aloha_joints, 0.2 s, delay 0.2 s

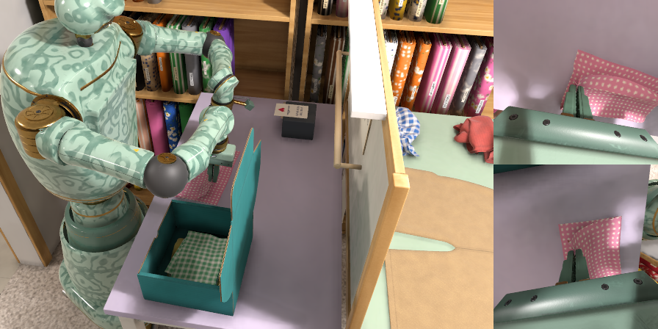R joints 98 19 -101 105 -119 95 146, 421 -34 62, -10 1 -100, -100 -1 10, 3. L joints 77 42 -77 121 117 -119 117, 405 156 60, -7 0 -100, 0 -100 0, 3. Torso joints 249. Base. Camera 669 -945 944, -12 74 -66, 99 16 0
[1.349, 0.732, -1.352, 2.112, 2.040, -2.076, 2.041, 0.02, 1.718, 0.331, -1.755, 1.831, -2.079, 1.664, 2.555, 0.03, 0.249, 0.000, 0.000, 0.000]

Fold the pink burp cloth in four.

[1.483, 0.744, -1.377, 2.172, 2.244, -2.111, 2.114, 0.00, 1.776, 0.352, -1.693, 1.937, -2.010, 1.742, 2.594, 0.05, 0.248, 0.000, 0.000, 0.000]
